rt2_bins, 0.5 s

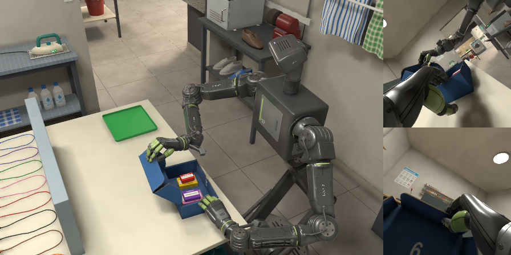R 607 -36 216, 85 26 -46, 47 1 88, 0, tips 15 41 124, 21 53 125, 4 53 125, -12 52 121, -27 54 109. L 426 160 57, 11 -69 -71, -10 71 -70, 66, tips 15 -6 124, 21 -87 126, 4 -87 125, -13 -88 121, -27 -87 109. Base. Camera 835 1027 1180, -28 -75 -60, -94 35 0

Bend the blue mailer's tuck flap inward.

0 115 128 146 127 181 127 238 125 101 140 129 145 134 127 139 131 127 138 131 127 133 129 128 128 128 128 128 128 119 128 128 128 128 128 128 128 128 128 128 128 128 128 128 128 128 128 128
